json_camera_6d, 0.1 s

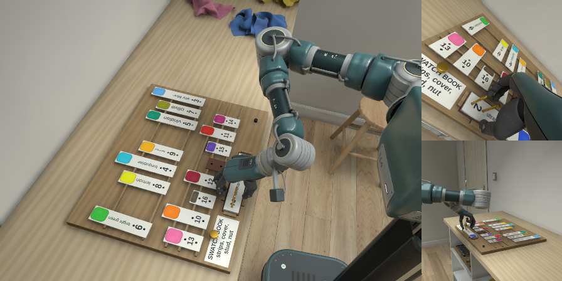R 61 136 900, -7 63 77, -97 -22 9, 43, tips 15 18 124, 24 75 125, 6 75 126, -10 43 56, -22 41 51. Base. Camera 815, 7 -65 -75
{"arm": {"position": [0.061, 0.136, 0.900], "rotation": [-0.234, 0.745, -0.625, -0.970, -0.225, 0.095], "gripper": 0.043, "thumb": [0.015, 0.018, 0.124], "index": [0.024, 0.075, 0.125], "middle": [0.006, 0.075, 0.126], "ring": [-0.010, 0.043, 0.056], "little": [-0.022, 0.041, 0.051]}, "base": [0.000, 0.000, 0.000]}

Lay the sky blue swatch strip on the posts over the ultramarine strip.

{"arm": {"position": [0.048, 0.100, 0.922], "rotation": [-0.053, 0.772, -0.633, -0.996, -0.088, -0.024], "gripper": 0.043, "thumb": [0.015, 0.018, 0.124], "index": [0.024, 0.075, 0.125], "middle": [0.006, 0.076, 0.126], "ring": [-0.010, 0.041, 0.062], "little": [-0.022, 0.040, 0.055]}, "base": [0.000, 0.000, 0.000]}
